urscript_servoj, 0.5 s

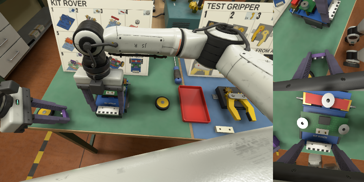R joints 78 7 -82 92 -92 95 100, 364 48 51, -17 5 -98, -27 -96 0, 92. L joints 72 78 -89 124 -86 53 -33, 383 216 29, 15 -48 -87, -96 -29 -1, 43. Torso joints 366. Base. Head -11 56. Camera 139 -14 471, 55 -11 -83, -20 -98 0
servoj([1.3554, 0.1192, -1.4340, 1.5991, -1.6060, 1.6549, 1.7402]) # right
rq_move(71) # right
servoj([1.2639, 1.3638, -1.5462, 2.1639, -1.5050, 0.9174, -0.5793]) # left
rq_move(169) # left
set_torso([0.366])
set_base([0.000, 0.000, 0.0000])
set_head([-0.2004, 0.9769])

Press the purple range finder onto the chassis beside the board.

servoj([1.4098, 0.1289, -1.3970, 1.6253, -1.5652, 1.7011, 1.7542]) # right
rq_move(99) # right
servoj([1.2681, 1.3642, -1.5419, 2.1672, -1.5031, 0.9232, -0.5751]) # left
rq_move(189) # left
set_base([0.000, 0.000, 0.0003])
